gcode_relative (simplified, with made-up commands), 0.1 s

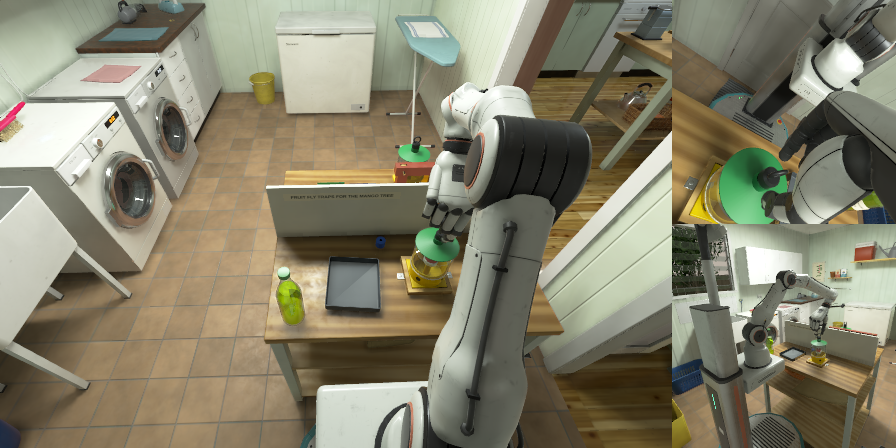R 531 -150 236, 3 6 -100, -99 14 -2, 27, tips 21 32 177, 22 101 178, 9 62 105, -14 57 94, -30 55 85. Base. Camera 21 153 827, 67 -2 -74, -4 -100 0

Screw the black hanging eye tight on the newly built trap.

G91 G1 X0.3 Y0.0 Z0.5 A-0.8 B0.4 C0.9 S26.8
